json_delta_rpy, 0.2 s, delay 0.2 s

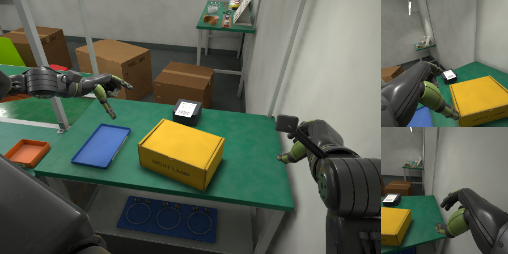R 451 -304 379, 39 46 -80, 92 -19 34, 40, tips 15 19 124, 24 74 126, 7 74 125, -10 40 66, -22 39 60. L 479 203 300, 40 -46 -80, -92 -19 -35, 72, tips 15 12 123, 15 -105 124, 6 -44 74, -10 -40 66, -21 -39 59. Base. Camera 18 -306 716, 69 38 -62, 51 -86 4

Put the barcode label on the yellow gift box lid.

{"right": {"position": {"x": 0.9, "y": -0.2, "z": -0.4}}, "left": {"position": {"x": 0.5, "y": 0.0, "z": -0.2}}, "base": {"forward": 12.2, "left": 10.9, "turn_left": -5.8}}
